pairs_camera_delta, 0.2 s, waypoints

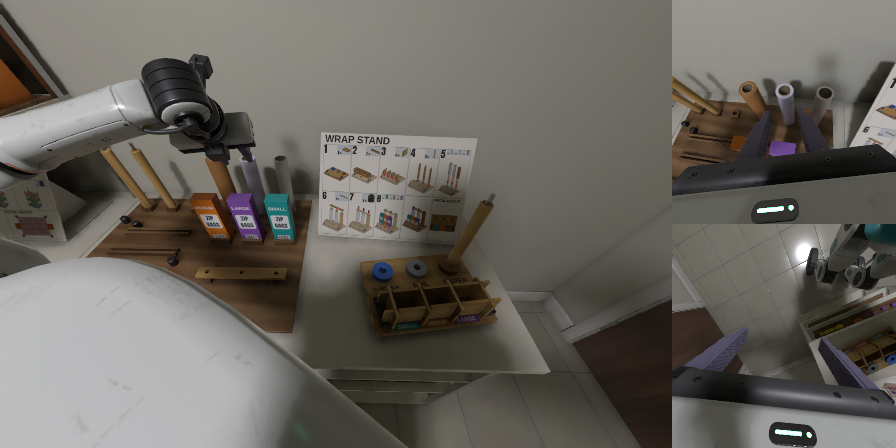R 474 205 99, 0 71 71, -83 -40 39, 128. L -239 -160 539, -16 1 99, 98 -16 16, 45. Base. Head 34 45. Camera 526, 0 -71 -71

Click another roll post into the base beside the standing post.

R: position x=+0 y=+0 z=+0 rotation rx=+0.0 ry=+0.1 rz=-0.1 | L: position x=-51 y=-9 z=+13 rotation rx=+0.5 ry=-3.2 rz=-2.5 | base forward=+0 left=+0 turn_left=+0.0
